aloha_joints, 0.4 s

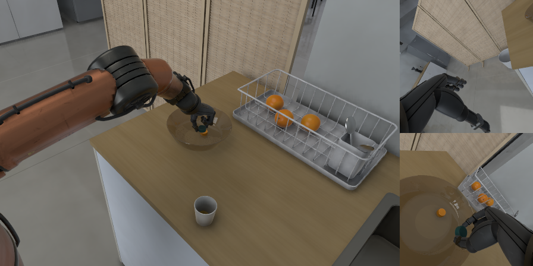R joints 48 59 22 67 -97 35 85, 548 -567 94, 0 -1 -100, 56 -83 1, 13, tips 13 22 104, 13 57 105, 5 37 55, -8 34 50. L joints -51 29 -21 125 100 -25 -78, 430 -10 288, 0 0 -100, -100 0 0, 81, tips 13 10 103, 18 -89 104, 3 -89 105, -11 -90 102. Torso joints 255. Camera -236 -549 741, 76 -1 -65, 2 -100 5
[-0.894, 0.504, -0.373, 2.180, 1.742, -0.432, -1.367, 1.00, 0.013, 0.010, 0.103, 0.018, -0.089, 0.104, 0.003, -0.089, 0.105, -0.011, -0.090, 0.102, 0.837, 1.033, 0.391, 1.175, -1.694, 0.614, 1.479, 0.16, 0.013, 0.022, 0.104, 0.013, 0.057, 0.105, 0.005, 0.037, 0.055, -0.008, 0.034, 0.050, 0.255]

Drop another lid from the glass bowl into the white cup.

[-0.895, 0.504, -0.373, 2.180, 1.742, -0.433, -1.367, 1.00, 0.013, 0.010, 0.103, 0.018, -0.089, 0.104, 0.003, -0.089, 0.105, -0.011, -0.090, 0.102, 0.978, 0.781, 0.329, 1.603, -1.971, 0.508, 1.821, 0.00, 0.014, 0.034, 0.101, 0.015, 0.044, 0.102, 0.005, 0.038, 0.053, -0.008, 0.035, 0.048, 0.255]
